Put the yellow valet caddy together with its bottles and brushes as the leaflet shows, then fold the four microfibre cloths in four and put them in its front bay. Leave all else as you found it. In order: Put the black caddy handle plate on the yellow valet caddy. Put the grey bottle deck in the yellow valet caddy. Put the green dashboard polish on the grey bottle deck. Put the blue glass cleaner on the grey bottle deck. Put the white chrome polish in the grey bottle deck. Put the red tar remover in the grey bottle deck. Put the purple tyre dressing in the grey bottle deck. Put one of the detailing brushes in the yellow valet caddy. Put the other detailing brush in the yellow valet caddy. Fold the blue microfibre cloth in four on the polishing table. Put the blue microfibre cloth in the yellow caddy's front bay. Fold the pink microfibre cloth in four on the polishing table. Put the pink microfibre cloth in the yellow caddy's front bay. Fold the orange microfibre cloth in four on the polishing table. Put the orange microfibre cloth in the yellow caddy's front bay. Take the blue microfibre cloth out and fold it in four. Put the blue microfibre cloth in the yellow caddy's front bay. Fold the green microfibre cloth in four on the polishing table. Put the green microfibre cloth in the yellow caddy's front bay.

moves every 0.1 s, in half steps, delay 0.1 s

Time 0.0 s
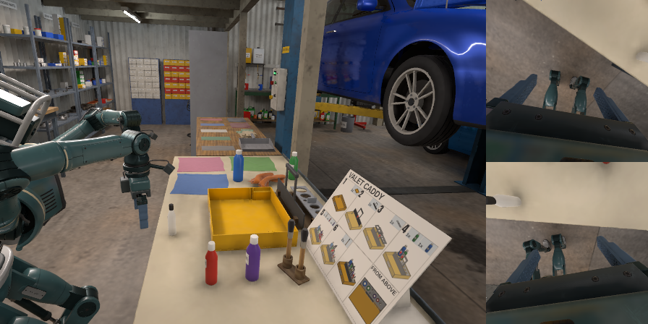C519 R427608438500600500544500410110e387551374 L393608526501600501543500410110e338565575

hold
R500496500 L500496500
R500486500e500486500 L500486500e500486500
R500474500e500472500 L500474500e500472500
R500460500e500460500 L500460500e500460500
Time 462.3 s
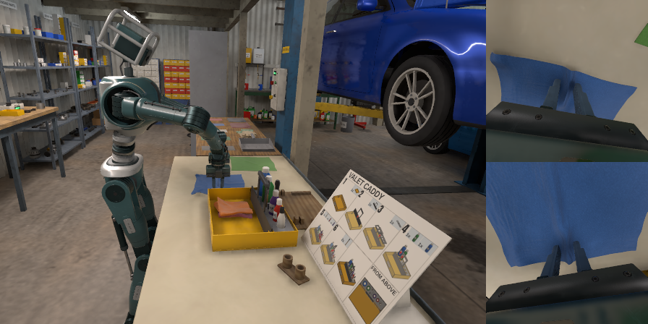C519 R471648577500600500599500517025e456551516 L470648628500600500599500516026e429574687

R500508498500500500497 L498506500500500502497
R500506498500500500497
R500506498500500500497 L498506500500500502497
R500508500500500500497
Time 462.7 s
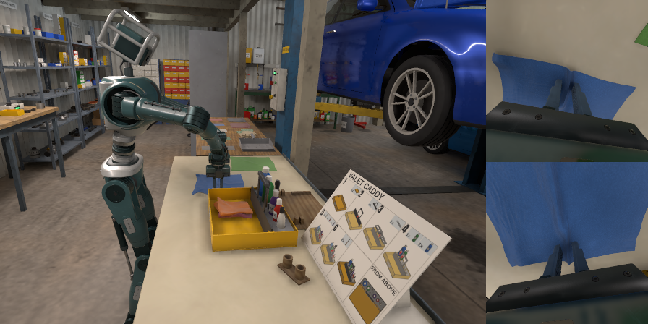C519 R471648577500600500599500517020e456551516 L470648628500600500599500516021e429574687

L498506500500500502497
R500506498500500500497
L498506500500500500497
R502506498500500500497
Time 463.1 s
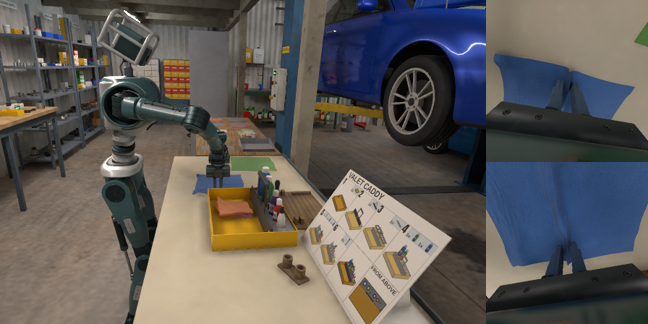C519 R471648577500600500599500516015e456551516 L470648628500600501599500516016e429574687

L498506500498500502497
R500506500500500500497
R500508500 L498506500500500502497
R500508498500500500497
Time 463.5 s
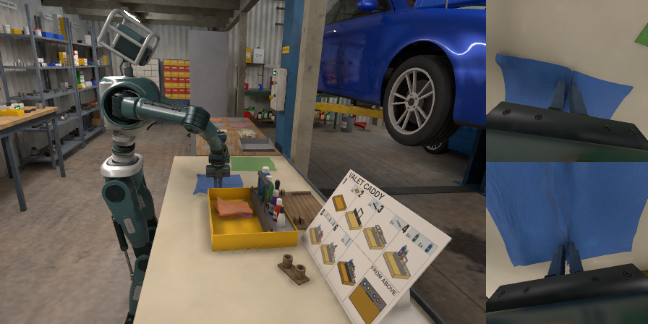C519 R471648577500600500599500516009e456551516 L470648628500600500599500516011e429574687

R500506498 L498506500500500500497
R500506498500500500497
hold
hold
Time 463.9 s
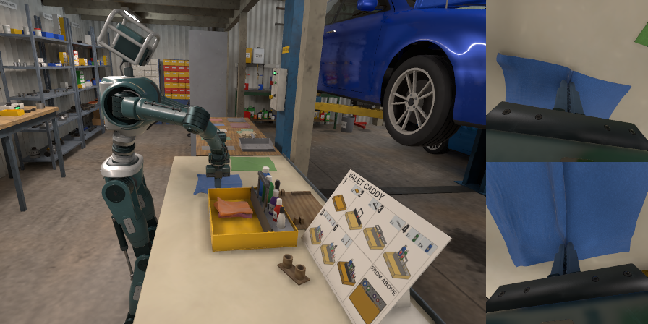C519 R471648577500600500599500516002e456551516 L470648628501600500599499516003e429574687

R502508498500500500506
L498506500500500502506
hold
R500506498
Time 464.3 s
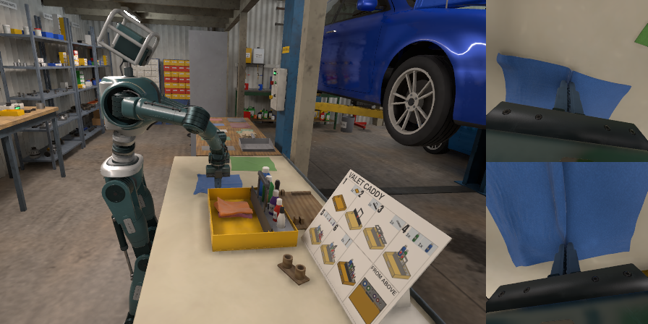C519 R471648577500600500599500516002e456551516 L470648628500600500599500516003e429574687

hold
hold
R502486500500500502490 L498486500498498502490
R504466500 L496466500
R506450501 L500450500
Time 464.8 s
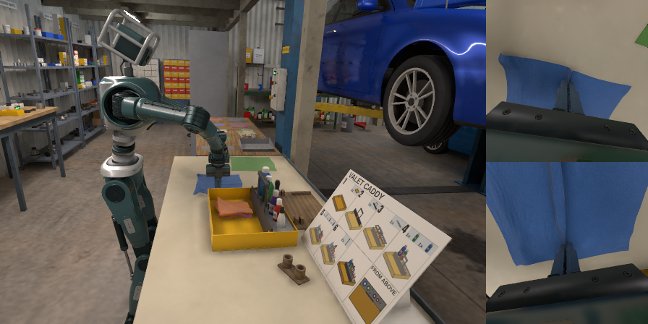C519 R471646577500600500599500516002e456551516 L470646628499600500599501517002e429574687

R504450502 L498450500
R504450500 L498450500
R506450499 L498450500
R506450501 L498450500
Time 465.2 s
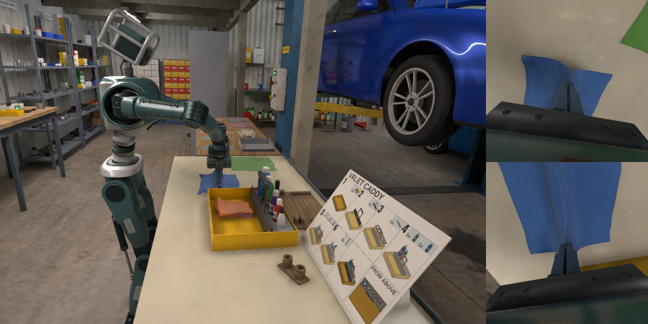C519 R472636577500600500599500517002e456545513 L469636628499600500599501517002e429569690

R506452503498498500500e498468496 L498452500
R510452503 L498452500
R512452501 L500452500
R514452501 L502448500
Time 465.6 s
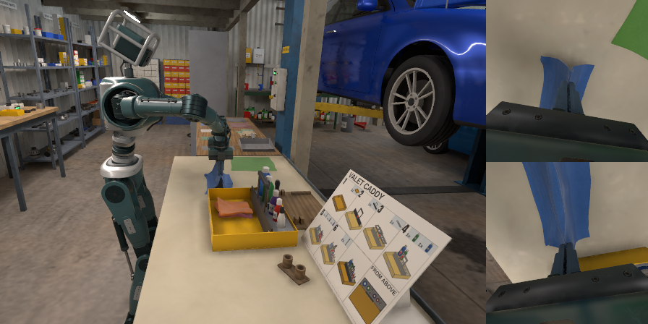C519 R474625577500600499598500518002e455539512 L469625628500600500599501517002e430565692

R514454501 L502452500
R520456504 L510456501
R527460506 L522462504
R533466507 L531466505
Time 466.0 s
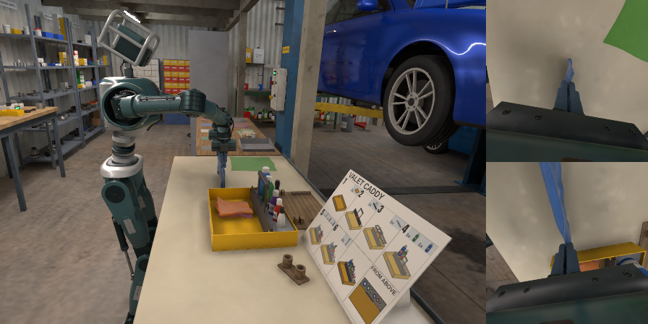C519 R478616578500600499598500517002e454535511 L470615628499600500599501517002e431560692

R537470507e503486512 L537472507
R541480508e506490518 L543482508
R545492508e508498521 L545494510
R549500509e508504523 L547500510
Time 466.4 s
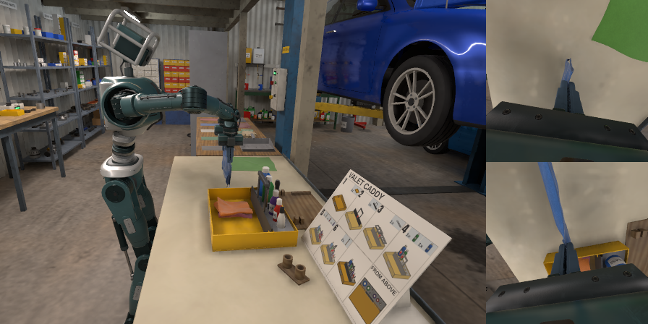C519 R486610579499600499598501517002e455533514 L478610629499600500599501517002e433556690

R551500509 L551498509
R549500509 L549500507
R549500507 L549502507
R547506508502500498500 L547508508
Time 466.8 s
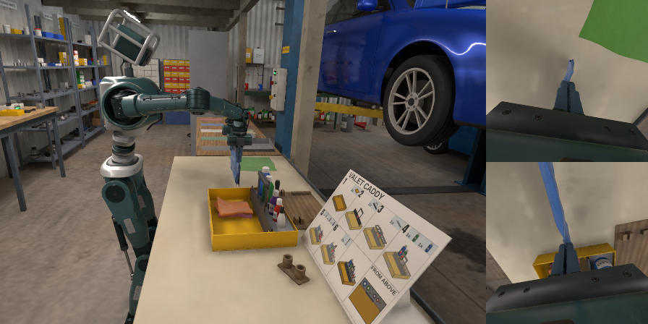C519 R496611581499600499598501517002e457534520 L488610631499600500599501517002e436555685

R543512508 L543512508
R527510506 L527510506
R510504503
hold
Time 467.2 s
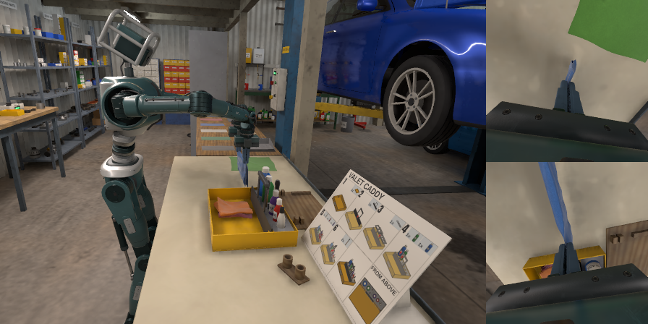C519 R503612582500600500598500517002e459537525 L496612632499600500599501517002e438555679

R500498500
hold
hold
hold
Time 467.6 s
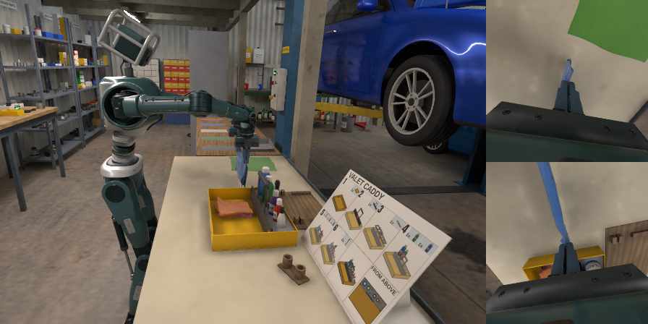C519 R503612582500600500598500517002e459537525 L496612632499600500599501517002e438555680

hold
hold
hold
hold
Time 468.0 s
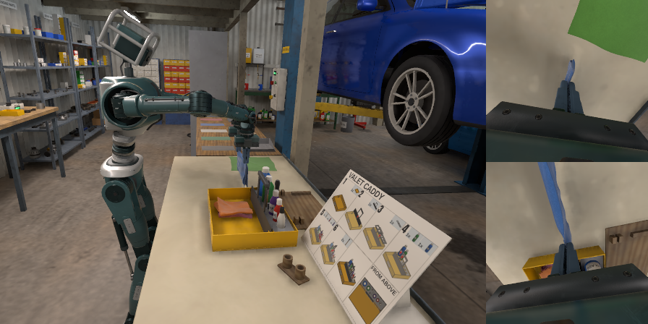C519 R503612582500600500598500517002e459537525 L495612632499600500599501517002e438555680

hold
hold
hold
hold
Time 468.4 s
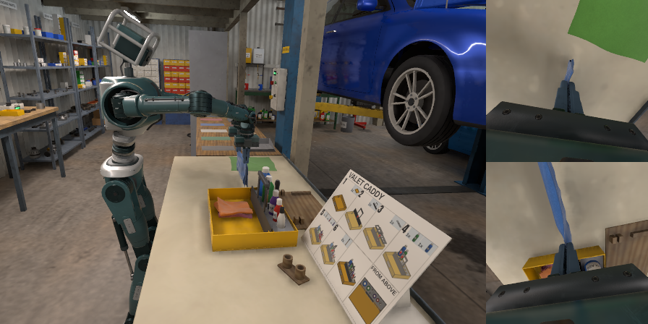C519 R503612582500600500598500517002e459537525 L495612632499600500599501517002e438555680

hold
hold
hold
hold
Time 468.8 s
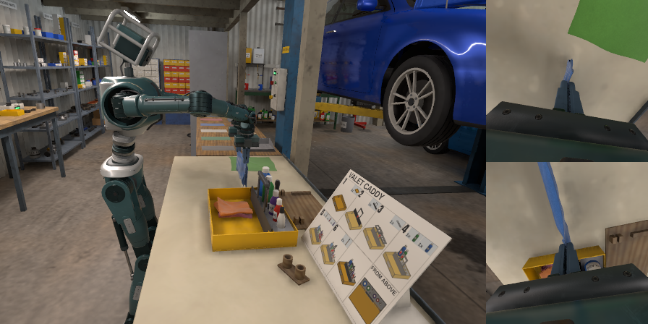C519 R503612582500600500598500517002e459537525 L495612632499600500599501517002e438555680

hold
hold
hold
hold
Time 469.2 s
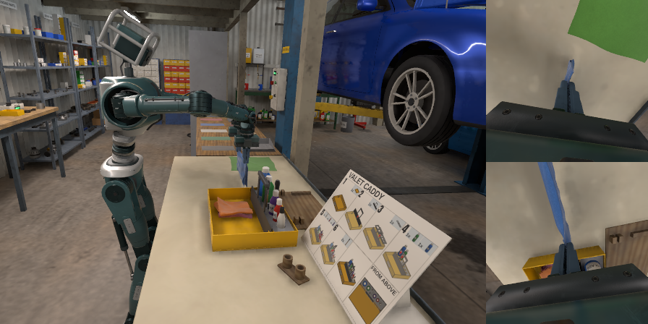C519 R503612582500600500598500517002e459537525 L495612632499600500599501517002e438555680

hold
hold
hold
hold
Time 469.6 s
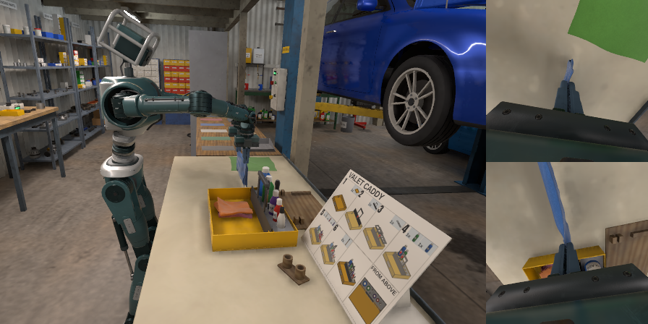C519 R503612582500600500598500517002e459537525 L495612632499600500599501517002e438555680

hold
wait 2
R494510499 L496512498
R488520499500502500500 L490522497
R486526497 L486526497500500498500
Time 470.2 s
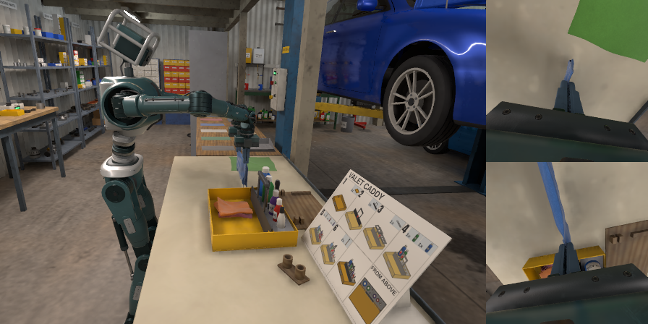C519 R503613582500600500598500517002e459538524 L495613632499600500599501517002e437556680

R485524495 L486520497
R480520496e499500494 L480518496
R476514496 L475514494
R473510494 L474510496
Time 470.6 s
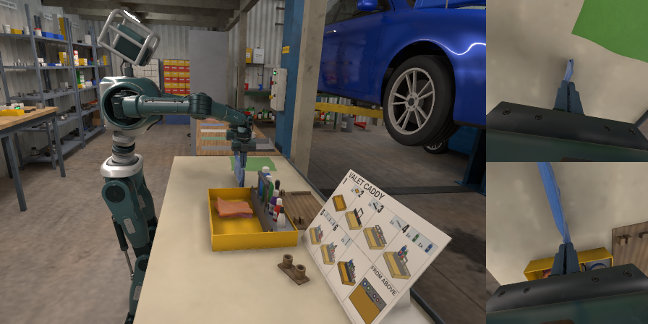C519 R500618581500600500599500516002e458539523 L492617631500600500599500517002e436558682

R473510494 L474510496
R473510494 L473510494502500498500
R473510494500500498500 L473510494
R474508496 L473508494500500498500
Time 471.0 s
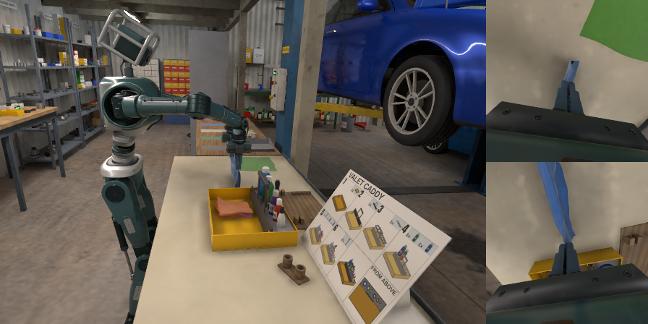C519 R494620580500600500599500517002e458539520 L486620631501600500599499517002e435560685

R474508496502500496500 L474508496500500496500
R476510496501500494500 L476510498501500494500
R477512494501500492500 L478512496501500494500
R477512494501500492500 L478512496501500492500
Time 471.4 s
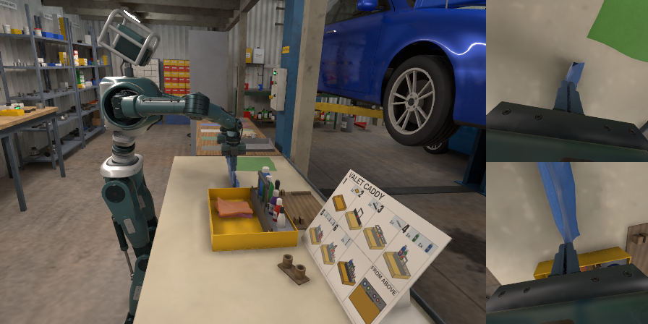C519 R489622580503600501599496516002e456539516 L481621630504600500598496517002e433561688

R477512494501500492500e495494486 L478512496503500490500
R478512496501500490500e497494494 L476514496503500490500
R478514496501500490500 L478514496501500490500
R478516496501500488500 L480516496501500490500
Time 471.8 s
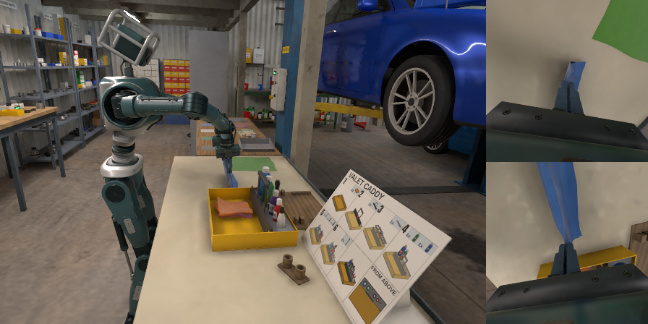C519 R484624579510599501598490516002e455538513 L476624629511599502598489517002e431562691

R480518496501500488500 L480516496503500488500
R482518498503500486500 L482516496503500486500
R482518496503500486500 L482516498503500486500
R480518496503500486500 L482518498503500488500
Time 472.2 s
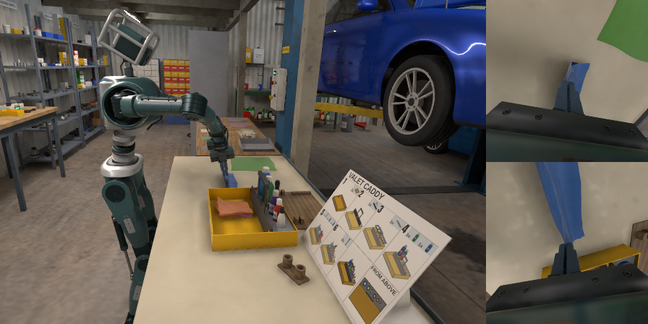C519 R480628578519598503597481516002e455539511 L472627628520598503597480516002e429564693

R482514498503500488500 L482516498503500488500
R488510499 L488510497
R496504498
hold
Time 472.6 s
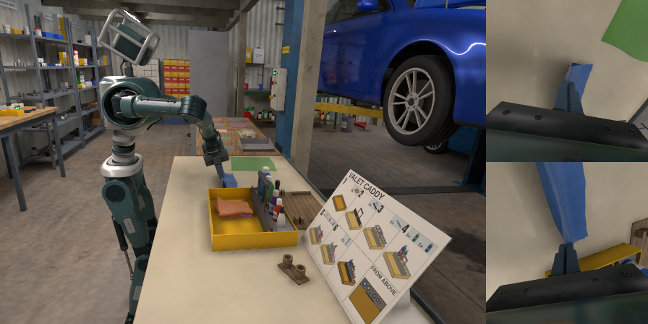C519 R476630578527596504595472516002e454541510 L469630628527596505595472516002e428566694

hold
L500500500500500498500
R498500500500500498500
R492508499501500492500 L492508499501500492500
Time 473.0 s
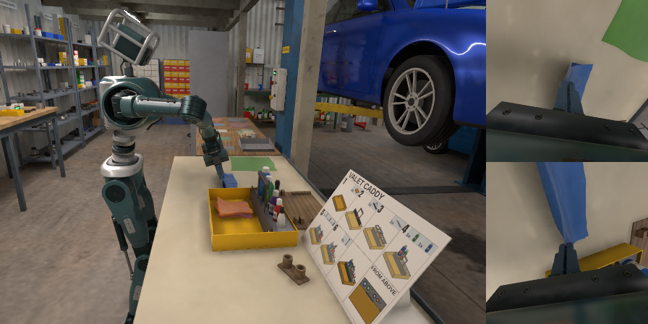C519 R476631577527596504595473516002e454541510 L469630627528596505595472516002e428566694

R486518497502500484500 L484516498503500486500
R482524496502498482500 L480522498504500482500
R480522496502498482500e500522498 L482520498504500482500e496510502
R482522496504500482500 L480522498502500482500e494520497
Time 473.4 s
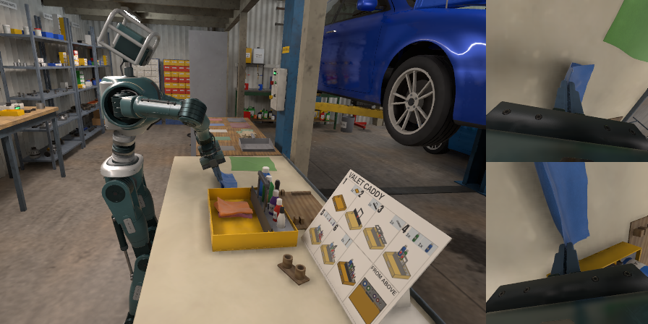C519 R474633577536593506592464516002e454544509 L466633627536593506592463515002e427568695

R482522496504500482500e493542491 L482520496502498482500
R482522496502500482500e491552489 L480522498504498482500
R482522496502500482500e491548489 L482522496504500482500
R482524496502498482500 L482524496504500482500
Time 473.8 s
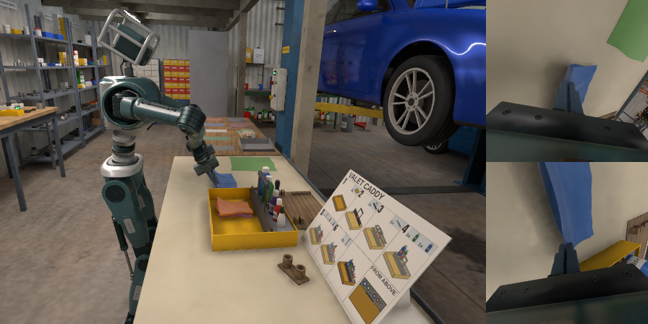C519 R470638576547588508586452515002e453551508 L462637626548587508586451515002e425573694

R480522496502498482500 L482522496502500482500
R480522498504500482500e488548497 L480520496502500484500e497520488
R480518498504500484500e483552492 L480518496502500484500e520488478
R486510497501500490500e485536491 L486512497503500490500e528474477
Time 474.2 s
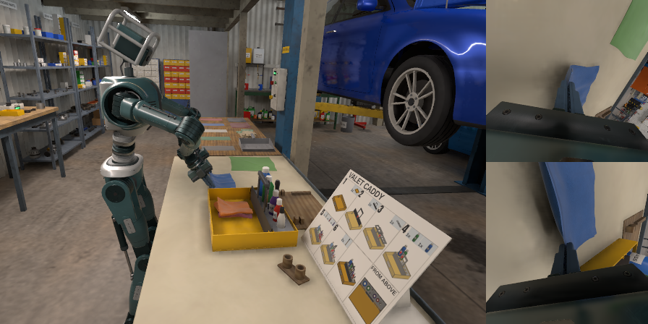C519 R466642576558580510579441514002e451561507 L458642626559580510579440514002e424578692

hold
R500500500500500498500 L500500502
hold
hold
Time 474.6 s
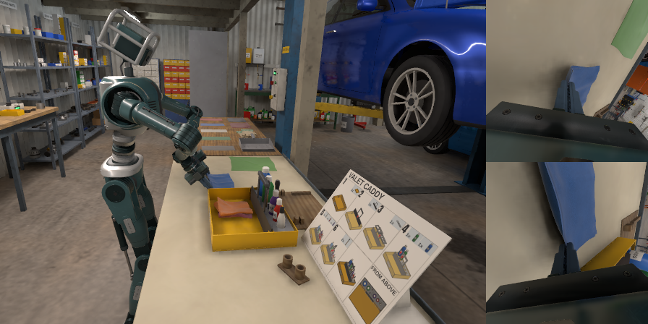C519 R464644575562577511576437513002e449565506 L456644625562577511576437513002e427574689

hold
R500500500500500500520 L500500500500500500520
hold
hold
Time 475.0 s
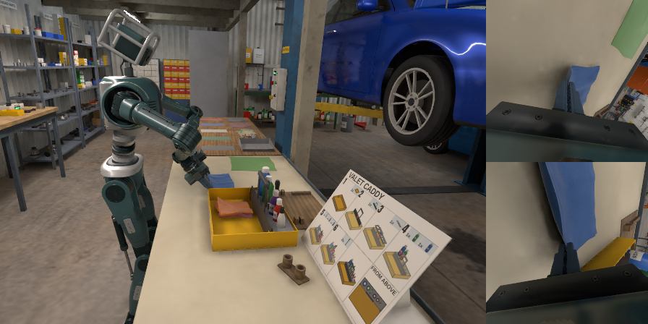C519 R464644575563577511576437513007e449565506 L456643625562577511576437513008e427574689

hold
hold
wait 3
R486482497500500502500 L488484499
R474464496500502504500 L476468498500502500500
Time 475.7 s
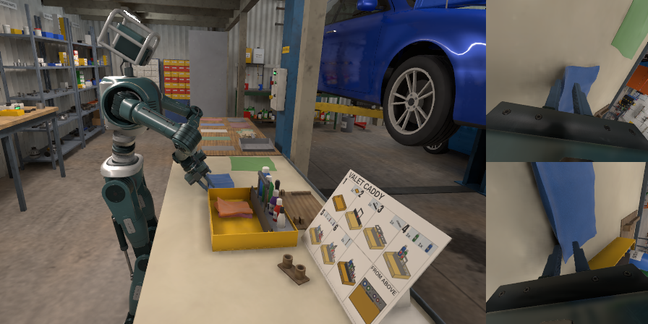C519 R464644575563577511576437513022e449565506 L456643625562577511576437513022e427574689

R480462504505512510500 L474464504503508506500
R495474513510522517500 L483470514507514513500
R504480518512526523500 L490472521508518517500
R504480518510526523500 L490472523508520519500
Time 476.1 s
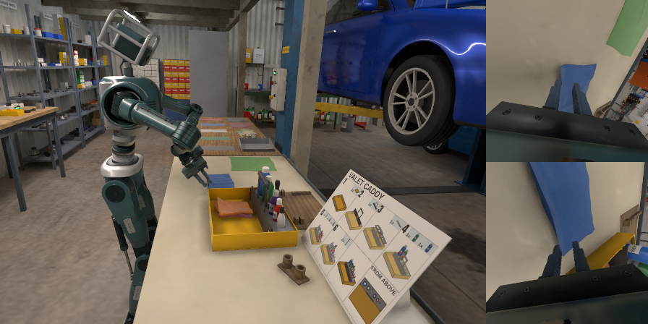C519 R460637576558581509581442505022e449563505 L452637627559580509580440508022e427570692

R502478518510526523500 L488472523508520519500
R502478518510526523500e509484507 L490474523510520519500
R504478518512526523500e507484505 L490474525510520519500
R504478520512526523500e505490506 L490474525508520519500
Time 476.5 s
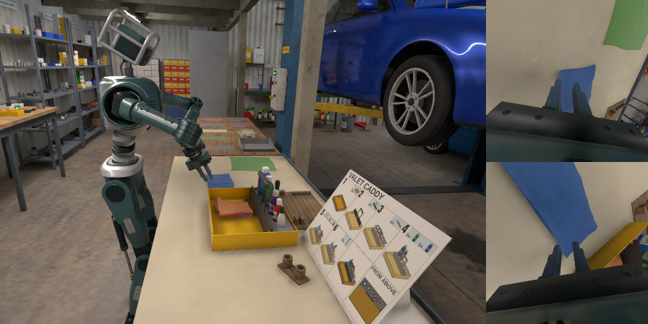C519 R461633579544589505589457485022e450561506 L449631631549587507587451492022e426561699

R506482520510528519500e507492513 L493476529508522517500
R508490519507530515500e508502519 L497480530509524515500
R512494521505532514500e510504523 L501484532509526513500
R512498521505534512500 L503486532507526509500
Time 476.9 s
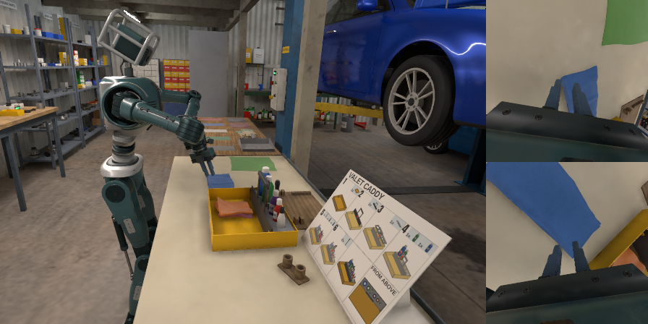C519 R462629583533594504589471464022e452559508 L448626637539592506590463475022e423552705

R512498521505534510500 L503488534507528507500
R510498521503534510500 L503488536507528507500
R512498521503534510500 L505488536509528507500
R512498521505534512500 L505488536509528507500e474468523
